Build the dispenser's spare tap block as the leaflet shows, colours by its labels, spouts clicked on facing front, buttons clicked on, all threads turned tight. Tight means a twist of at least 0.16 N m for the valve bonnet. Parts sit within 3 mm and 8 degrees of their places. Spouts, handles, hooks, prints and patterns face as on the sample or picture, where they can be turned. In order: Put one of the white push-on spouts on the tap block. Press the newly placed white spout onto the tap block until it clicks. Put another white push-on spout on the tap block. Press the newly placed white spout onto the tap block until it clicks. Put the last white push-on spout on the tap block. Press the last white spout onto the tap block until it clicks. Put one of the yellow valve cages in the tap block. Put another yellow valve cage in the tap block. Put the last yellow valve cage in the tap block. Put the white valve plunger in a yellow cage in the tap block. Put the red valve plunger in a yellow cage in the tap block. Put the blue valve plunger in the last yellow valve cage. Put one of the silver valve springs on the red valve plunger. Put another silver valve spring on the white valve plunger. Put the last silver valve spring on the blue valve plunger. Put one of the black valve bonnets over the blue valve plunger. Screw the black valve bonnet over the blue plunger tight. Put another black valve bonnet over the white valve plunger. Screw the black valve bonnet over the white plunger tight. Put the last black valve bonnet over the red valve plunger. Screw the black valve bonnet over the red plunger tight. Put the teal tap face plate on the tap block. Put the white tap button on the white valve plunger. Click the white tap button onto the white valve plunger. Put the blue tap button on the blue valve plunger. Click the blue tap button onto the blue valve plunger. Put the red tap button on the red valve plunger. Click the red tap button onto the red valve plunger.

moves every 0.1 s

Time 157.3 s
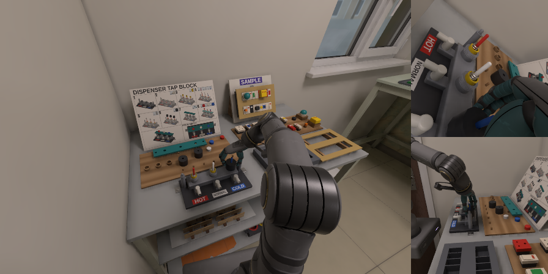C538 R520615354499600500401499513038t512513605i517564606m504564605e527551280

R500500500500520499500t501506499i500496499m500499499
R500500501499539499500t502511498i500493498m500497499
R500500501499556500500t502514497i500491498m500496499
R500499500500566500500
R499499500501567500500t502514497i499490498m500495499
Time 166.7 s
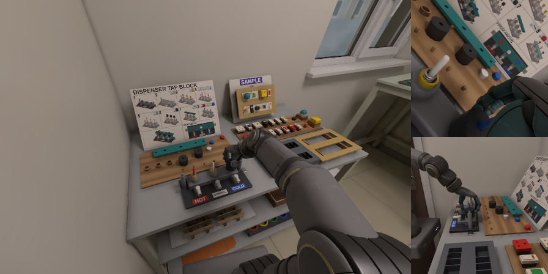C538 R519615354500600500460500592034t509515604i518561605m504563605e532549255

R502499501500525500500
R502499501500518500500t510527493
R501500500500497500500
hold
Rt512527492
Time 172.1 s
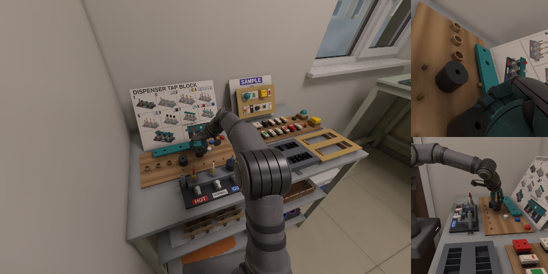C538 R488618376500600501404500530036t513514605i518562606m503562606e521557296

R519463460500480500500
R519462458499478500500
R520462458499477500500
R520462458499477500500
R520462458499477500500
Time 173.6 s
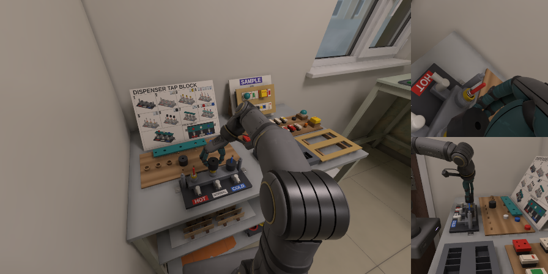C538 R501606347500600500401500484036t513514605i518562606m503562606e527550277

R500500500
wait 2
R500500501
R501501501
R501503501
R501505501
R500506501
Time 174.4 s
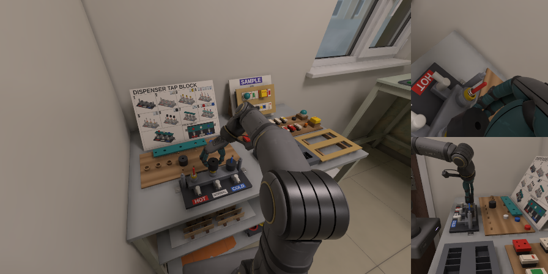C538 R501607347500600500401500484036t513514605i518562606m503562606e527550277

R500507501
R500507501
R500507501
R500506501
R500506501
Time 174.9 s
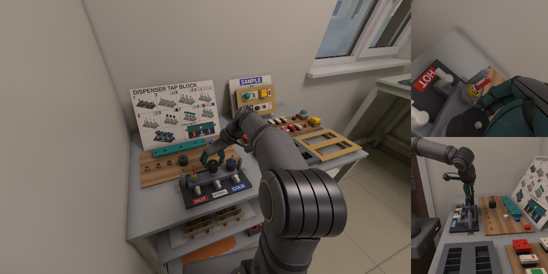C538 R501609347500600500401500484036t513514605i518562606m503562606e527550278

R500506501
R501506501
R501507500
R501507500
R500507500
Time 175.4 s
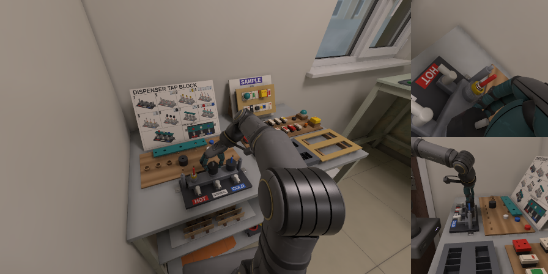C538 R501612347500600500401500483036t513514605i518562606m503562606e526550278

R500506501
hold
hold
hold
R500501500500507500500t501515498i499491498
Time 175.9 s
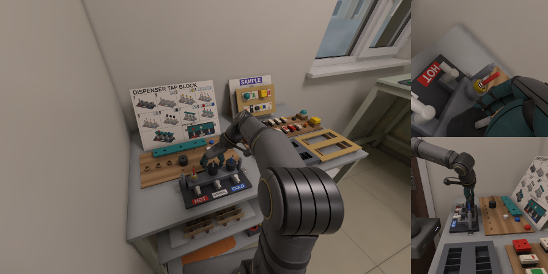C538 R501614347500600500401500484036t513513605i518562606m503561606e526550279

R500501501500517500500
R500501501500536499500
R500501501500552499500
R500501501500564500500
R500501501500569500500
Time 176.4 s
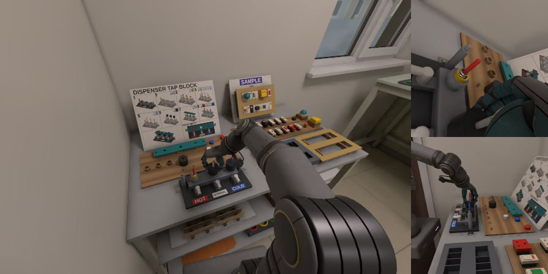C538 R501614348501600500410501543035t512514605i518562605m503561606e528548266

R500501501500569501500
R500501501501569500500
R501501501501569500500
R501501501501569500500
R501501501501569500500
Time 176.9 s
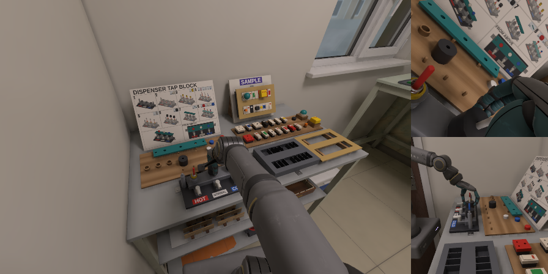C538 R501614348500600500487500599035t511514605i518562605m503562606e522551248

R501501501501570500500e442513495
R501501501500570500500
R501501501500567500500e444514518
R501501501500548500500t503514497i499490498m501494498
R501502500500526499500
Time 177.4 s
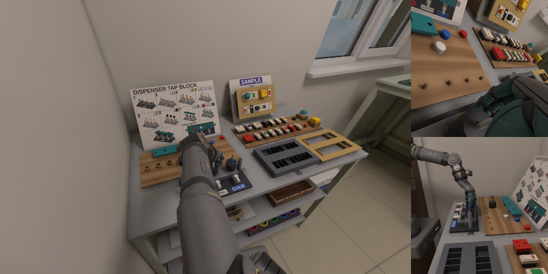C538 R502614348500600500569500573035t512514605i518563605m503562606e501556250

hold
hold
hold
R500500500500502500500t502510498i499492498m500496499
R499500500500500500500t501503500i500497500m500498500
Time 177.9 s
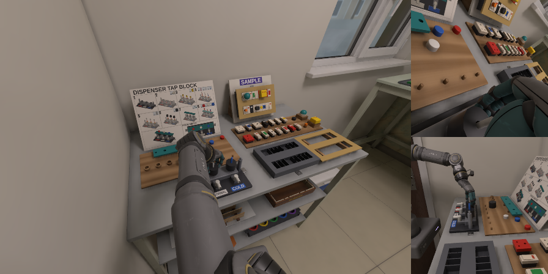C538 R502614348500600501572499570036t513514604i517563605m504562605e498556251

R499500500499483500500t500499500i500501500m500501500
R499500500499462500500t500499500i500501500m500501500
R499500500499444500500t500498500i500501500m500502500
R500500500500438500500t500497500i500501500m500502500
R500501500500437500500i500502500m501502500
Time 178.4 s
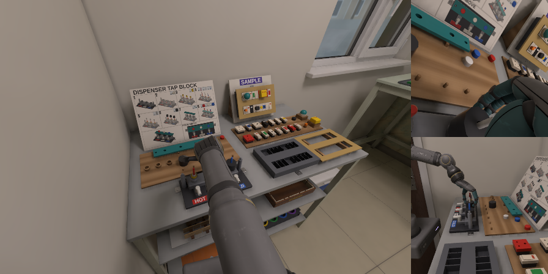C538 R501614348500600500520500598042t513511604i517566606m503566606e511553246

R501501500500437500500
R501501500500437500500
R502500500500436500500
R502500501501436500500m499501500
R502500501501436500500
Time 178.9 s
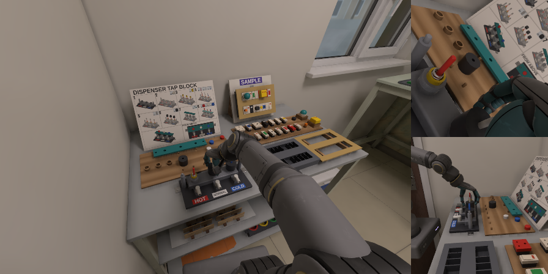C538 R501614347500600499435500576044t513510604i517567605m504567606e529549253

R501500502501436500500
R501500501501436500500t500501500
R501500501501436500500
R502500501500440500500
R502500501500457500500
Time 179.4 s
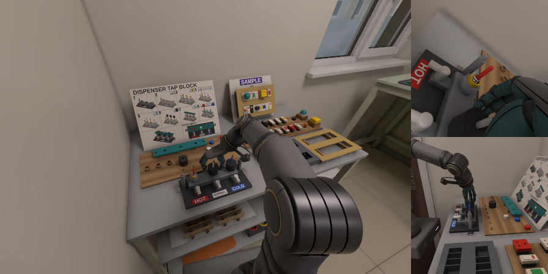C538 R501614347500600501400500496044t513511604i517567605m503568606e527549273

hold
R501500500500492500500m500500499
hold
R500500500
hold
R500500500500501500500t500505500i500495500m500495500
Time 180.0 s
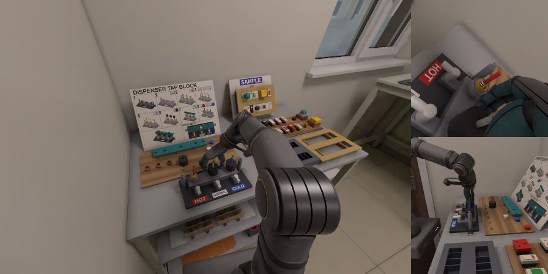C538 R501614347500600500401500483044t513511604i517567605m503568605e525550279

R500500500500503500500
R500499500500506500500t500505500i500495500
R500499500500509500500t500499500i500499500
R500499501500521500500t501505500i500496500
R500500501500540500500t502511499i500493499m500498500
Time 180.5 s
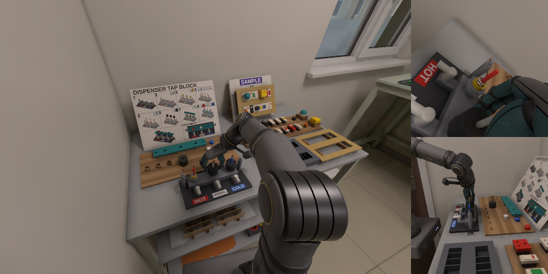C538 R501614347500600500400500493038t512513605i518563606m503564605e526550276

R500500501500557500500t502515497i500491498m500496499
R500500500500566501500
R500500500500569501500t501515497i499490498m500494499e505502443
R500499501500570501500
R500499501501570500500t503514498
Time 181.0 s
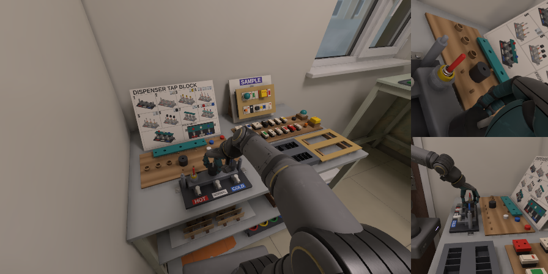C538 R501614347500600499432501574035t511515604i518563605m503564605e530549255

R500499501501568500500
R500499501501568500500
R500499501500568500500
R500500501500570500500e446510503
R500500501500571499500
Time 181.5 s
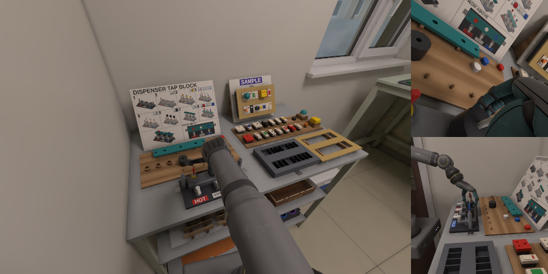C538 R501614348499600500524500597035t512516604i518563606m503564606e514552246

R501500501500561499500
R501500501500540499500
hold
R500499500
hold
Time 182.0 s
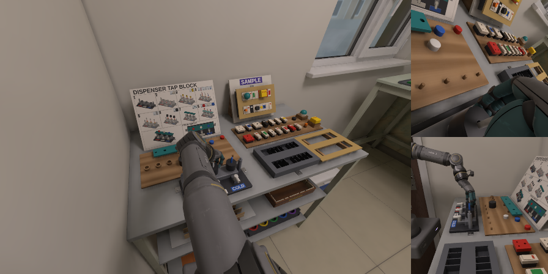C538 R501614348500600500571499570035t513515604i518563606m503563606e504554252

hold
R500499500500502500500t501511498i499491498m501495498
R500499500500500500500t500504500i500497500m500498500
R500499500500483500500t500499500i500501500m500501500
R500499500500462500500t500499500i500501500m500501500
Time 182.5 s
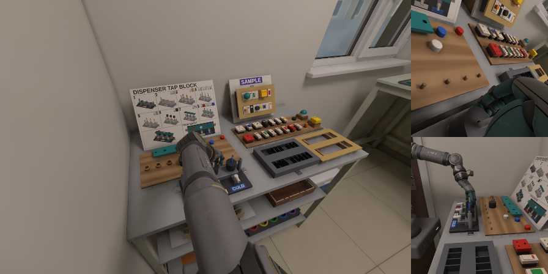C538 R501614348500600500566499576038t513514605i518565606m503565606e504554252

R500500499499445500500t500498500i500502500m500502500
R501500499500438500500t500498500i500502500m500502500
R501500500500437500500t500497500i500503500m500503500
R501500500500437500500
R501500501500437500500
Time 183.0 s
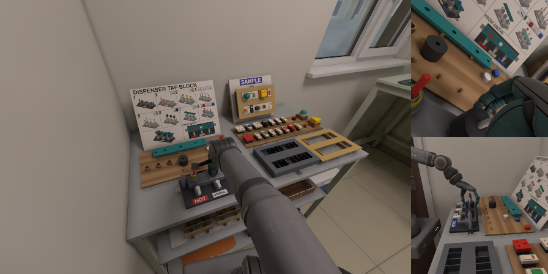C538 R501614347500600500484500599045t513511605i518568606m503568606e521551247

R502501501500437500500i500500499
R502501501500436500500i500499500m501499500
R502500501501436500500
R501499501501436500500
R501499501501436500500
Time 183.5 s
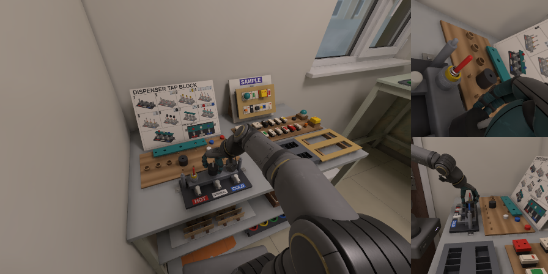C538 R501614347500600500412500547044t513511605i518568606m504568606e531549260

R501500501501436500500
R502500501500439500500
R502500501500457501500
R501500501500477500500
hold
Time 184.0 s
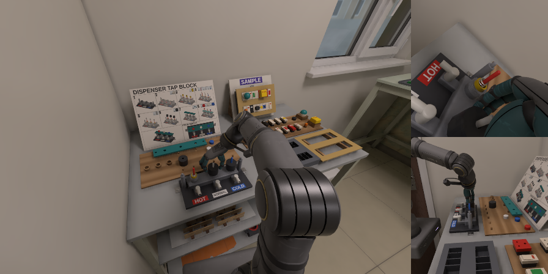C538 R501614347500600500401500484044t513511605i518567606m504568606e525550278

R500500500500498500500
hold
R501500500
hold
R501500500500501500500t500505500i500495500m500494500
R500500500500503500500
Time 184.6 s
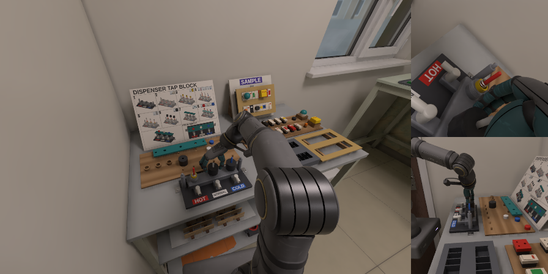C538 R501614347500600500401500483042t513511605i518566606m504566606e525550279

R500500501500506500500t500505500i500494500m500494500
R500499501500509500500t500501499i500498499m500499499
R500499501500521500500t501506499i500495499m500498499
R500500500500540500500t501512498i500493498m500496498
R500499500500557500500t502515498i499491499m500495499
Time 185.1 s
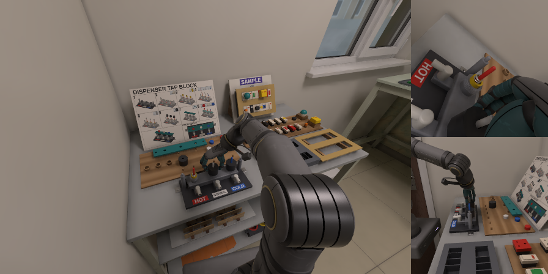C538 R501614347500600500400500505036t512513604i518563605m504563605e527549273

R500499500500566500500m500496499e515498442
R500499500500569500500i499491498m500495499
R500500500500570500500
R500499500501570500500i500490498
R499499501501569500500
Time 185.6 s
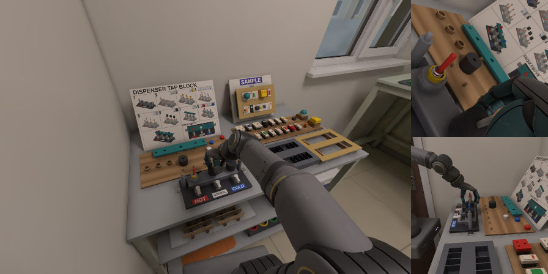C538 R501614347501600499448501586035t512515604i518563605m503563605e530550252

R499499501501568500500
R499499501501568500500e451507490
R500499501501569500500
R500500501501570500500
R500499501501561500500
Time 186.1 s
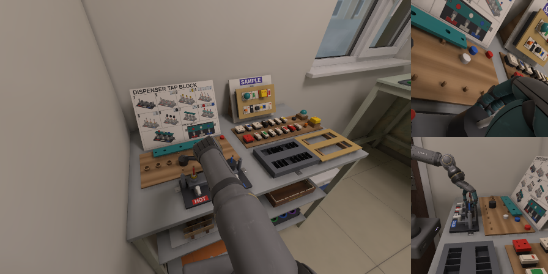C538 R501614348499600500543500590035t511515604i518563605m503563605e512552248

R500499501500540499500t504513498
hold
hold
R500499500500501500500
hold
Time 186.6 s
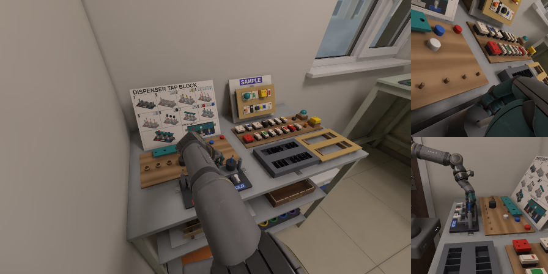C538 R501614348500600500571500570035t512515604i518563605m503563605e508552254

hold
R499499501500502500500t503510499i499492499m500495499
R499499501499500500500t501504500i500497500m500498500
R499499501499483500500t500499500i500501500m500501500
R500500500499462500500t500499500m500501500
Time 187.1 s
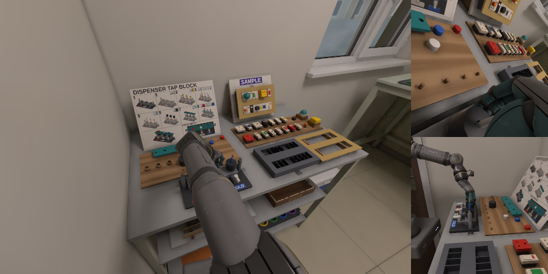C538 R501614348500600500570500572037t512514605i518564606m503564606e509552254

R499500499500444500500t500498500i500501500m500502500
R500499499500438500500t500498500i500502500m500502500
R500499500500437500500t500497500i500503500m500503500
R501499500500437500500
R502501501500437500500
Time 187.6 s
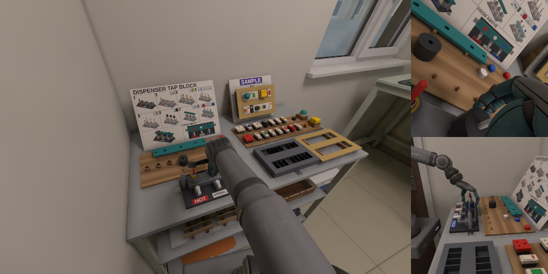C538 R501614347500600500493500600044t512511605i518568606m503568606e523551247

R503501501500436500500
R502501501501436500500
R502500501501436500500t501500500
R501499501501436500500m500499500
R502499501501436500500
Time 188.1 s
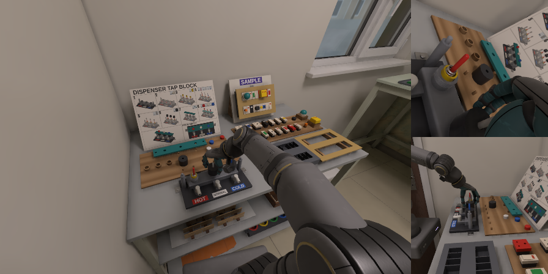C538 R501614347500600500417500555045t513511605i518568606m503568606e532549260

R501499501501436500500
R501500501500440500500
R501500501500457500500
hold
R501500500500492501500
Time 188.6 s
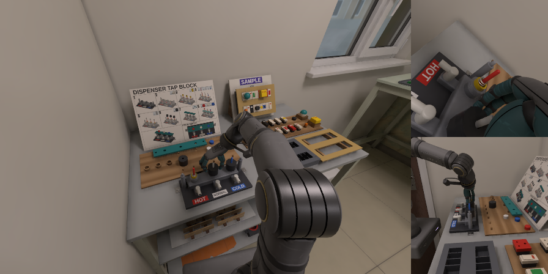C538 R501614347500600500401500485044t513511605i518568606m503568606e525550278

hold
hold
hold
R500500500500502500500t500505500i500495500m500494500
R500500500500504500500
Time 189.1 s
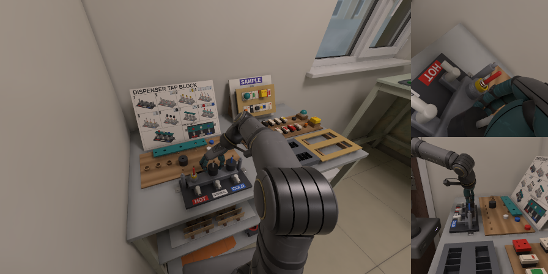C538 R501614347500600500401500484040t513512605i518566606m503564606e525550278

R500500500500508500500t500505500i500495500m500494500
R500499500500513500500t500499500i500494500m500498500
R500499501500530500500t500500499i500499500m500498499
R500500501500548500500t501506499i499497499m500496498
R500500501500563500500t501513498i499494498m501495498
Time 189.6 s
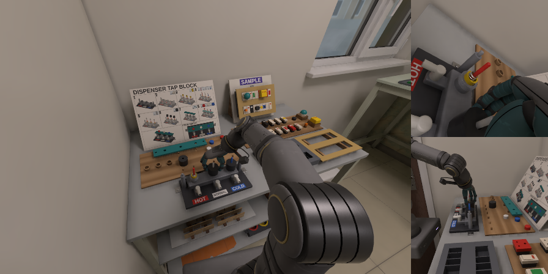C538 R501614347500600500403500522037t512513604i518562605m503562605e528549271

R500500500500569500500t501515498i499491498m501494499
R500499500500569500500e507504447
R500499501500568500500m500494498
R500499501501567500500t503513498m500493498
R500499501501567500500
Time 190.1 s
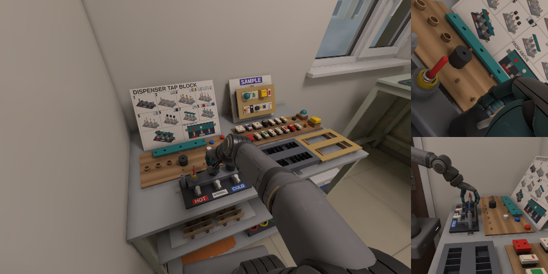C538 R501614347500600499465501594035t512515604i518562605m503563606e530550251

R500499501501568500500
R501499501501569500500
R501500501500570500500e458503512
R501500501500569500500
R501499501500553500500
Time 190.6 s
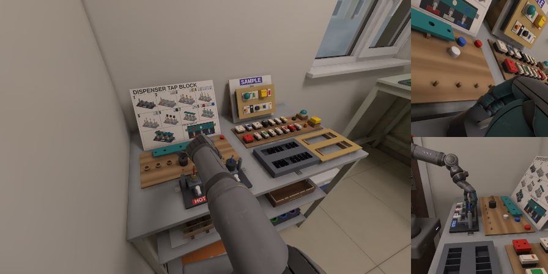C538 R501615348500600500558500582035t512515604i518563605m503563606e513551250

R500498500501531499500
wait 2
R500499500
hold
Rt501507499i500494499m500495499
R500499500499502500500t500501500i500499500m500499500
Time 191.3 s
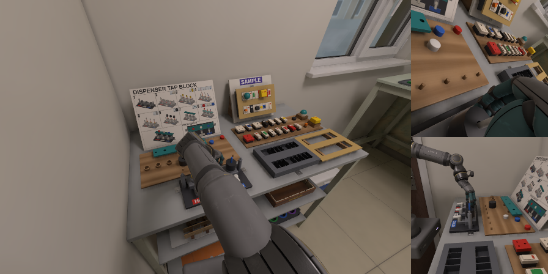C538 R501614348500600501571499570036t512515604i518563605m503563606e512551255

R500499500499496500500t500499500i500501500m500501500
R500499500499477500500t500499500i500501500m500501500
R500500499499456500500t500498500i500502500m500502500
R500499499500442500500t500497500i500502500m500502500
R501499499500438500500t500497500i500503500m500503500
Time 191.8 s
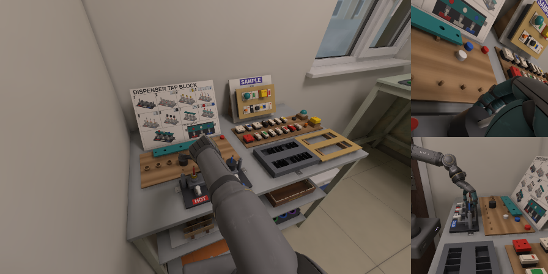C538 R501614348500600500532500595042t512512604i518567606m503567606e515551249

R501499500500437500500
R502500501500437500500
R502501501500436500500t501500500m500500499
R502500501500436500500
R502500501500436500500
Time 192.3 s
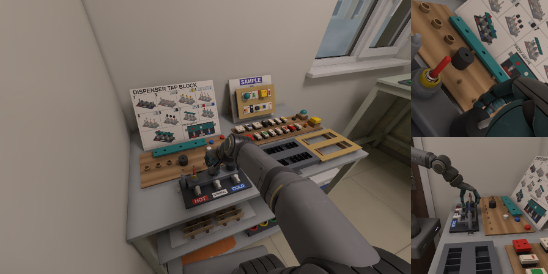C538 R501614347500600499445501583045t513510604i518568606m503568605e531550251

R502500501501436500500
R501500501501436500500
R501500501501436500500
R501499501501436500500
R501500501500444501500
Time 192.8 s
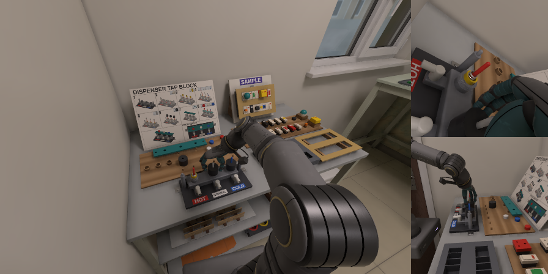C538 R501614347501600500400501507045t513511604i518568606m503568605e528549270

R501500501500463501500
hold
R501500500500495500500
hold
hold
R500500500500502500500t500502500i500498500m500498500
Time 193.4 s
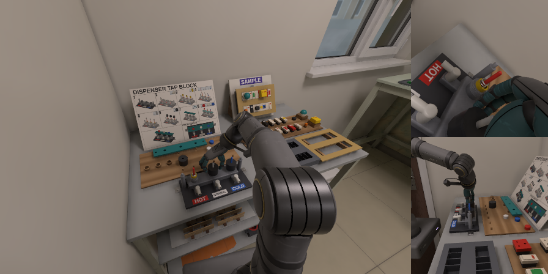C538 R501614347500600500401500483045t513511604i518568606m503568605e524550279

R500500500500505500500t500505500i500495500m500495500
R500499500500508500500t500505500i500495500
R500499501500513500500t500501500i500494500m500495500
R500499501500530500500t500499500i500497500m500495500
R500500500500548500500t500503500m501500500
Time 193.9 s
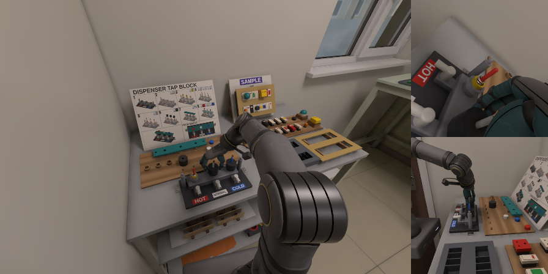C538 R501614347500600500400500498038t512512604i518563606m503562605e526549275

R501500500500563500500t501509499i499496499m501500500
R501500500500568500500t502515498i499492498m500498499
R500500501500569500500t502515498i499491498m500496499
R500499501501568501500t502512498e494504456
R500499501501567501500t502512498m500495498
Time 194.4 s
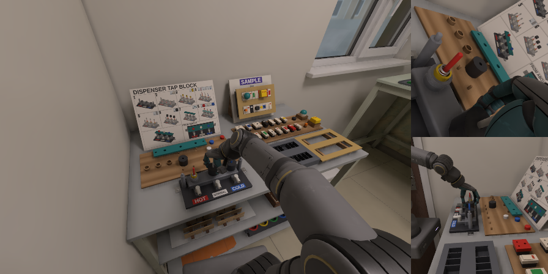C538 R501615347501600499439501579035t512515604i518563605m503564605e533549254

R500499501501567500500
R500499502500568500500
R500499502500569500500
R501499502501570500500
R501500501501569499500
